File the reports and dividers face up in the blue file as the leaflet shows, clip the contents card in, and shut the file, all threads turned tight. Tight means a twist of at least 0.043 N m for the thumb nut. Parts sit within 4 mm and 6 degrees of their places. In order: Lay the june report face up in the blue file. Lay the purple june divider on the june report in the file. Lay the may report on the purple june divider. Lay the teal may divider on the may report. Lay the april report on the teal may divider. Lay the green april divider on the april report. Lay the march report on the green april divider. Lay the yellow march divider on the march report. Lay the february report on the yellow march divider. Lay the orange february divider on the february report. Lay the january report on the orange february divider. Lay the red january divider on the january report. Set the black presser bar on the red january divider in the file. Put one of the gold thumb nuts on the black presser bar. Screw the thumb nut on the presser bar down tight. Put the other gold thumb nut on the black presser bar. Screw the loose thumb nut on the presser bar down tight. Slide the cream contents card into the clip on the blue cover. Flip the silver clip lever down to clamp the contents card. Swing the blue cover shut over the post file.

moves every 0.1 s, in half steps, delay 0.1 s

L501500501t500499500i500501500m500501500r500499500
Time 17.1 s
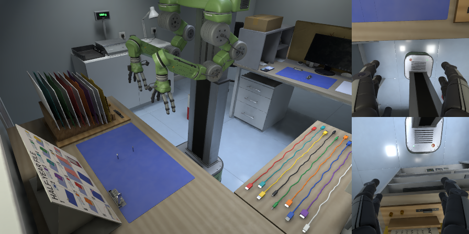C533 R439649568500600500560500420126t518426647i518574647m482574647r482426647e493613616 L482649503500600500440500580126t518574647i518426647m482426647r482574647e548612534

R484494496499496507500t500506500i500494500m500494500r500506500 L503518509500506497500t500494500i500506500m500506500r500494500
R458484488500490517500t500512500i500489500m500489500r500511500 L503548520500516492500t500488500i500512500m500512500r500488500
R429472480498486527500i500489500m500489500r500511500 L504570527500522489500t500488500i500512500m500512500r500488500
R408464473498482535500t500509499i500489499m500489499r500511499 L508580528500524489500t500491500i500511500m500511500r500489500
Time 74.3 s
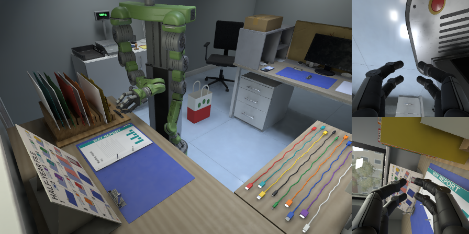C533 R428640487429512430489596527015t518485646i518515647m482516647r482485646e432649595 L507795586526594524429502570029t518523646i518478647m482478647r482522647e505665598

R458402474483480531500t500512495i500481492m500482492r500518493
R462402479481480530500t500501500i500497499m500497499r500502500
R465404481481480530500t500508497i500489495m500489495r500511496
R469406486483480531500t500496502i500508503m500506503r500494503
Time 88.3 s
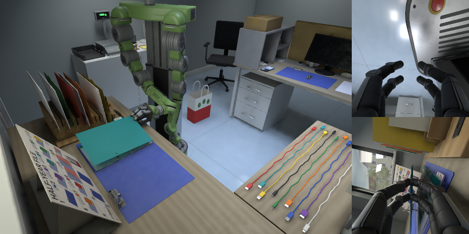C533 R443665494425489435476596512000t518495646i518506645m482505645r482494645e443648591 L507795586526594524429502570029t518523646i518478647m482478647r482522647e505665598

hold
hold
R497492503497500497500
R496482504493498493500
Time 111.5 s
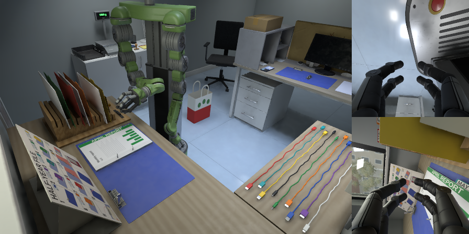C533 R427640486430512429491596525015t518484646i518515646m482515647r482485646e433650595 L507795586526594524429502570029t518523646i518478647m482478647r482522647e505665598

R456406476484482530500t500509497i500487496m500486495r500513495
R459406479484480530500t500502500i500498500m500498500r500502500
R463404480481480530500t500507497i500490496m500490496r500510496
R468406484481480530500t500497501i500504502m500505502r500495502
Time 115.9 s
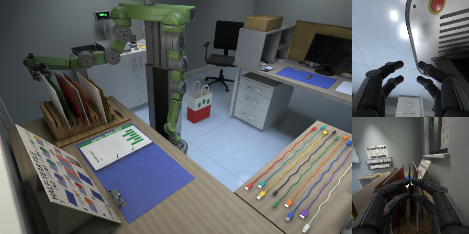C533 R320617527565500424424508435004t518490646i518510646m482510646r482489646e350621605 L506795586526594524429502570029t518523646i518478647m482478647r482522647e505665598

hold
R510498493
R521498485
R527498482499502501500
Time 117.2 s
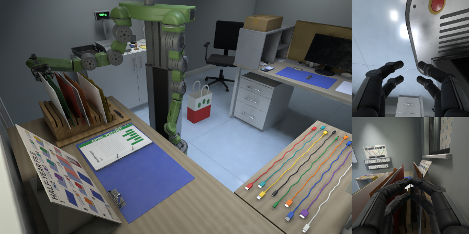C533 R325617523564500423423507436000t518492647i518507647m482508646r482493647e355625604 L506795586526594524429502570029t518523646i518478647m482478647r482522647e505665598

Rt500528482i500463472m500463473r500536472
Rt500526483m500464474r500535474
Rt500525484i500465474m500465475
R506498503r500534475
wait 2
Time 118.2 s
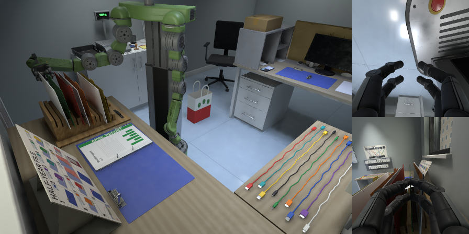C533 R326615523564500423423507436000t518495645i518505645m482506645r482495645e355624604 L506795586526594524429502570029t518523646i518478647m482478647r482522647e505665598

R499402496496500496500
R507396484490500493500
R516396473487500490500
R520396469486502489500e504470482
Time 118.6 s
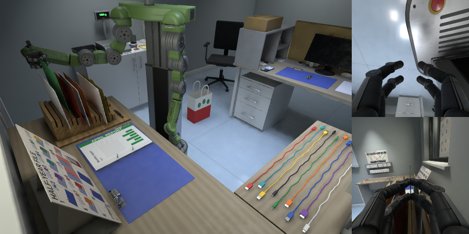C533 R325596521564496423423507436000t518495645i518505645m482506645r482495645e352617602 L506795586526594524429502570029t518523646i518478647m482478647r482522647e505665598

R521396470486502489500e506470483
R524396470485502487500e506474480
R526398469486504486500e509478480
R537404466486504483500e521490482
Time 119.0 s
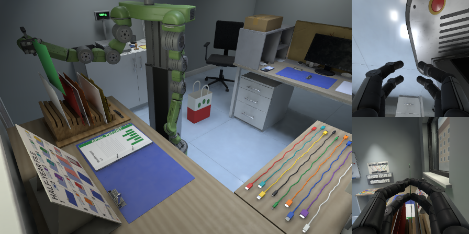C533 R329573514562483424424507436000t518495645i518505645m482506645r482495645e353610598 L506795586526594524429502570029t518523646i518478647m482478647r482522647e504665598

R551416464486506480500e534506483
R574444461489510477500e558530490
R594468458492512474500e579548498
R602486458492512472500e588556503
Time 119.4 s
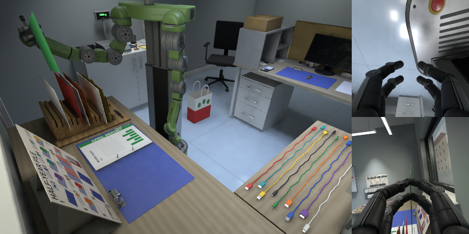C533 R339556506556469423422513439000t518495645i518505645m482506645r482495645e360611594 L506795586526594524429502570029t518523646i518478647m482478647r482522647e504665598

R605494458492512472500
R603498460493512470500
R605500461493514470500
R605504461495514469500
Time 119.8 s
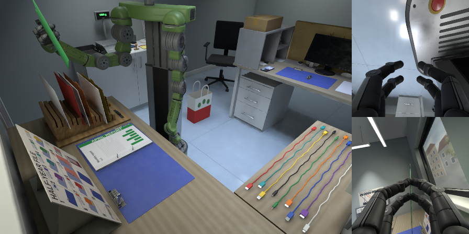C533 R361554496541455420421526445000t518495645i518505645m482506645r482495645e379622596 L507795586526594524429502570029t518523646i518478647m482478647r482522647e505665598

R605508461495512469500
R603510462495512469500
R602514464493514467500
R601518465493516467500
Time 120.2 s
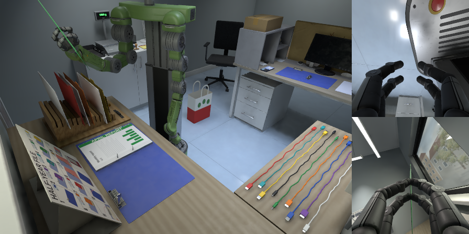C533 R382555487521445419423542451000t518495645i518505645m482506645r482495645e396629599 L506795586526594524429502570029t518523646i518478647m482478647r482522647e505665598

R596528467495516466500
R582544475499516465500
R567562482503518466500
R551576492507520468500
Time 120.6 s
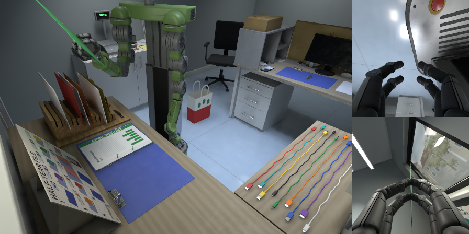C533 R402562480498441420430558459000t518495645i518505645m482506645r482495645e408637597 L507795586526594524429502570029t518523646i518478647m482478647r482522647e505665598

R538584499509520469500
R533592504509520469500
R532598510509520469500
R534600512509518469500
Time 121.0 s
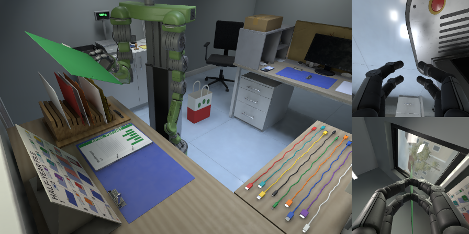C533 R411580479473449418440575473000t518495645i518505645m482506645r482495645e416647598 L507795586526594524429502570029t518523646i518478647m482478647r482522647e505665598

R532598513510518470500
R534598514510518470500
R535600516510518473500
R538598519510518473500
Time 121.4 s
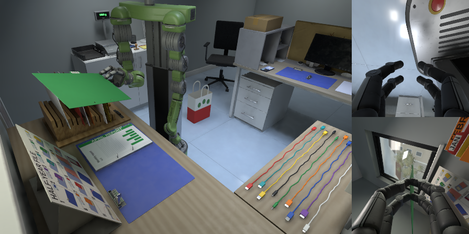C533 R418603481453463420455588486000t518495645i518505645m482505645r482495645e422651600 L507795586526594524429502570029t518523646i518478647m482478647r482522647e505665598

R538596521510518473500
R539594523509516475500
R541594521509516475500
R542594523509516475500
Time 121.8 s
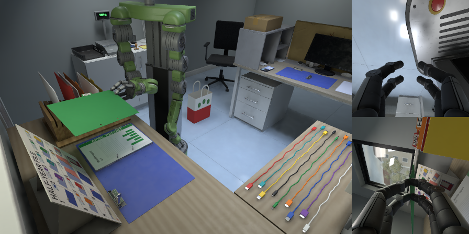C533 R426624486438479425472596497000t518495645i518505645m482505645r482495645e428652599 L507795586526594524429502570029t518523646i518478647m482478647r482522647e505665598

R545592526509516477500
R545590526509514477500
R544584524507514479500
R537568523507512482500i500465474m500466477r500534476
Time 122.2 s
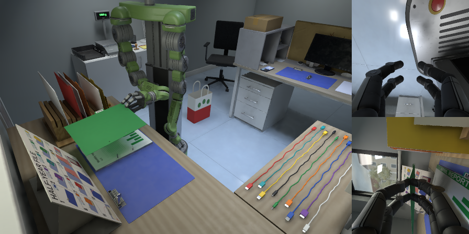C533 R436645491427495431488599505000t518495645i518505645m482505645r482495645e436650596 L507795586526594524429502570029t518523646i518478647m482478647r482522647e505665598

R528550517506508486500
R514526511
hold
hold
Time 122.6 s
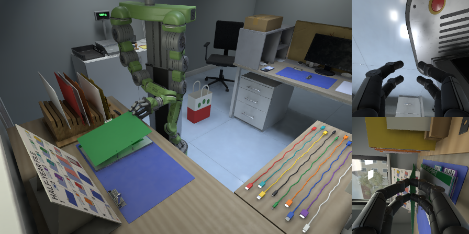C533 R442656494423505436499600509000t518494645i518505645m482505645r482495645e441648593 L507795586526594524429502570029t518523646i518478647m482478647r482522647e505665598

hold
hold
hold
R497500500
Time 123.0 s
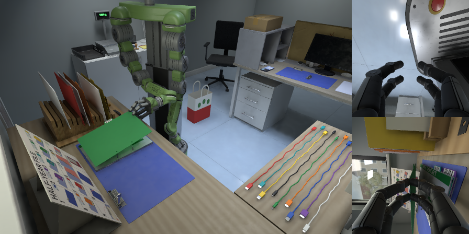C533 R442656494423505436499600509000t518494645i518505645m482505645r482495645e441648593 L507795586526594524429502570029t518523646i518478647m482478647r482522647e505665598

hold
hold
hold
R499514504494500500500
R497528506489500500500
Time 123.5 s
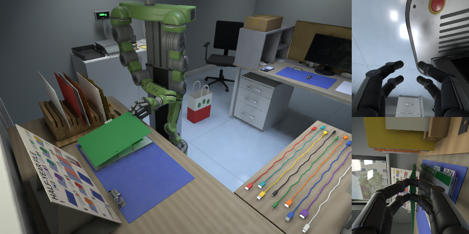C533 R442657494423505436499600509000t518494645i518505645m482505645r482495645e441648593 L507795586526594524429502570029t518523646i518478647m482478647r482522647e505665598

R497532506489500500500
R497524506492500500500
R499516504494500500500
R500510503
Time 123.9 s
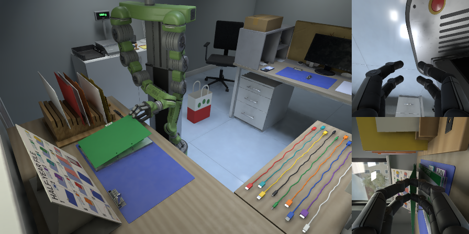C533 R441663495423501436499600503000t518494645i518505645m482505645r482495645e441649593 L507795586526594524429502570029t518523646i518478647m482478647r482522647e505665598

R500508503
R500510503
R500512503
R499510501501500501500
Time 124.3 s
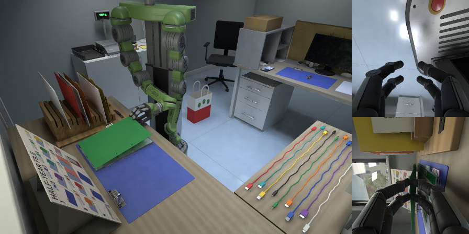C533 R442665495423500436499600502000t518494645i518505645m482505645r482495645e441649593 L507795586526594524429502570029t518523646i518478647m482478647r482522647e505665598

R499504501506500506500
R500500500510500507500
R500498500511500509500
R501498501510500507500
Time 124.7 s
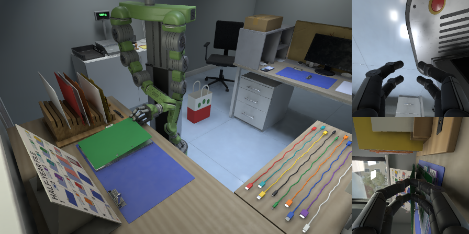C533 R442667495423500436496600506000t518495645i518505645m482505645r482495645e442649593 L507795586526594524429502570029t518523646i518478647m482478647r482522647e505665598

R501498501506500506500
R499498501
hold
hold
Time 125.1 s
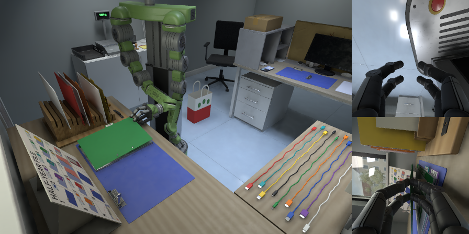C533 R442666495423500436491599511000t518495645i518505645m482505645r482495645e442649593 L507795586526594524429502570029t518523646i518478647m482478647r482522647e505665598

R499500501510502487500t500519489i500472482m500474484r500527483
R500502500521504476500t500507497i500490495m500490496r500510495
R501504501527506470500t500499500i500501500m500500501r500499500
R499508501527506470500t500498500m500501500r500499500
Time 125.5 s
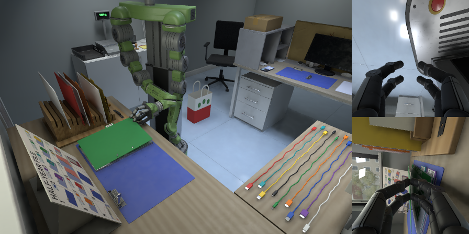C533 R442667495423515438503598520000t518494645i518506646m482506645r482494646e442648593 L507795586526594524429502570029t518523646i518478647m482478647r482522647e505665598

R499508501526506469500t500498500i500500499m500501500r500499500
R499508501523506472500t500501500i500498499m500499499r500502500
R500504500514504483500t500498500i500501499m500502499r500499500
Rt500493500i500506500m500506499r500493500
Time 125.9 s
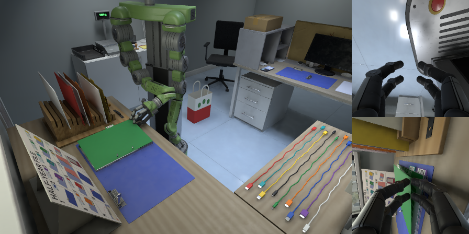C533 R442670495426541446523590536000t518492646i518509646m482508646r482492646e441645590 L507795586526594524429502570029t518523646i518478647m482478647r482522647e505665598

R499500501t500490501i500508500m500508500r500491500
Rt500494501
Rm500503501r500497500
hold
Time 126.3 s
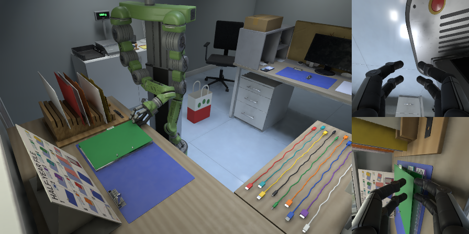C533 R442670495427542447524590537016t518484646i518516646m482515646r482484646e441644590 L507795586526594524429502570029t518523646i518478647m482478647r482522647e505665598

R504498507i500499500r500501500
R510498513
R517494517
R521492519
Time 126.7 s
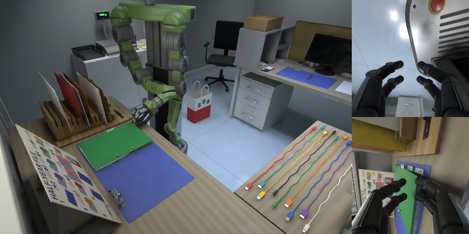C533 R444670496427542447524590537016t518484647i518516646m482515646r482485646e442645590 L507795586526594524429502570029t518523646i518478647m482478647r482522647e505665598

R514494514
R504498507
hold
hold
R479474490496496507500
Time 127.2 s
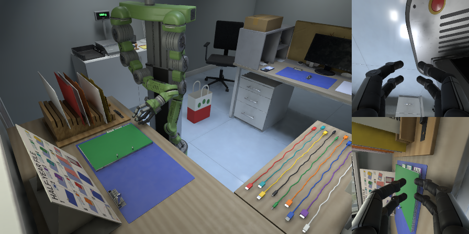C533 R446669498427542447524590537016t518484647i518516646m482515646r482485646e443644591 L507795586526594524429502570029t518523646i518478647m482478647r482522647e505665598

R459446479493490516500
R446426471489486520500
R442418467486484525500
R441412466484484527500
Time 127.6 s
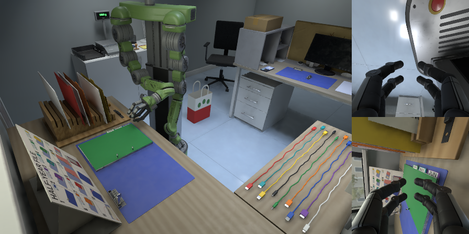C533 R440660494427533440514593534016t518484647i518516646m482515646r482485646e439646593 L507795586526594524429502570029t518523646i518478647m482478647r482522647e505665598

R445410467484482527500
R448406470483482528500
R449404471483482528500t500503500i500498500m500498500r500502500
R452402474483482531500t500504499i500496499m500496499r500504499
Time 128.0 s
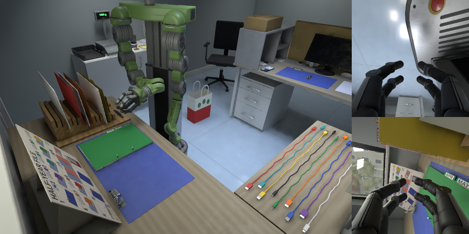C533 R428640486431511429491597524016t518484647i518516646m482515646r482485646e432649595 L507795586526594524429502570029t518523646i518478647m482478647r482522647e505665598

R456402476483480531500t500512495i500483493m500483493r500517493
R462402479481480530500t500501500i500499500m500499500r500500501
R465402481481480530500t500508497i500489496m500489496r500511496
R469404486480480531500t500495502i500506503m500506503r500494503
